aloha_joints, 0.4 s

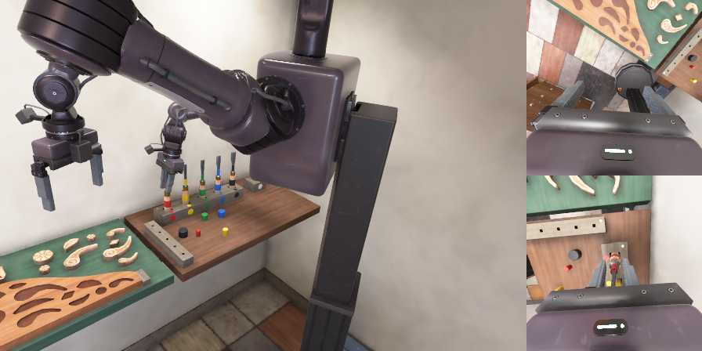R joints 60 35 -72 66 -70 -14 47, 571 -196 143, 8 19 -98, 91 -42 -1, 29. L joints 146 55 -143 116 -75 24 140, 429 307 399, 0 0 -100, 0 -100 0, 110. Torso joints 898. Base. Camera -122 765 765, 28 -86 -43, -93 -35 9
[2.553, 0.967, -2.504, 2.026, -1.301, 0.418, 2.438, 1.00, 1.048, 0.616, -1.262, 1.150, -1.217, -0.236, 0.815, 0.26, 0.898, 0.000, 0.000, 0.000]

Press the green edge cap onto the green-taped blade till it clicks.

[2.553, 0.968, -2.504, 2.027, -1.301, 0.417, 2.439, 1.00, 1.049, 0.616, -1.261, 1.150, -1.220, -0.236, 0.816, 0.28, 0.899, 0.000, 0.000, -0.001]
